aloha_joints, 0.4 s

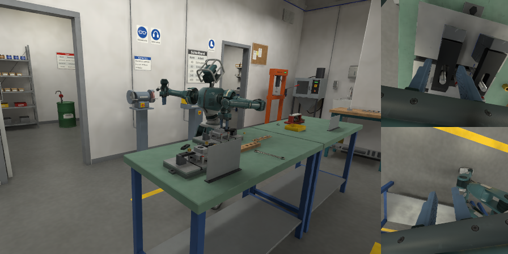R joints 120 84 -93 122 -72 110 118, 317 -362 223, 0 0 -100, -97 -24 0, 26. L joints 76 76 -74 127 -90 95 -144, 344 310 92, -2 1 -100, 26 97 1, 44. Torso joints 399. Base. Camera 1973 1058 502, -81 -54 -23, -56 83 3
[1.333, 1.329, -1.290, 2.218, -1.579, 1.665, -2.520, 0.40, 2.088, 1.459, -1.621, 2.136, -1.256, 1.927, 2.060, 0.24, 0.399, 0.000, 0.000, 0.000]

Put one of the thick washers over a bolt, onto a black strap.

[1.421, 1.308, -1.210, 2.185, -1.472, 1.785, -2.525, 0.40, 2.088, 1.458, -1.621, 2.136, -1.255, 1.927, 2.060, 0.24, 0.399, 0.000, 0.000, 0.000]
